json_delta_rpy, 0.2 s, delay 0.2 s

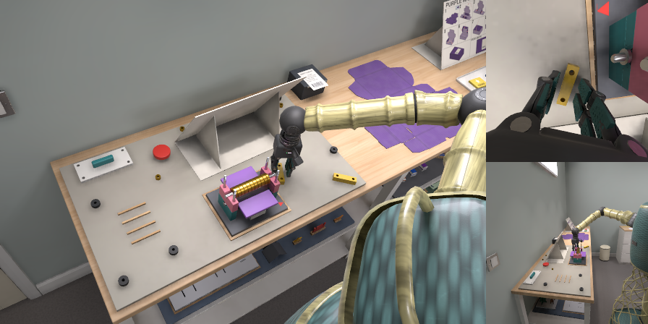R 604 -463 51, 0 -1 -100, 58 81 -1, 36. Base. Camera 130 248 1097, 43 -46 -78, -65 -76 10

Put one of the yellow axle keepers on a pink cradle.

{"arm": {"position": {"x": -0.3, "y": 0.0, "z": -0.8}}}
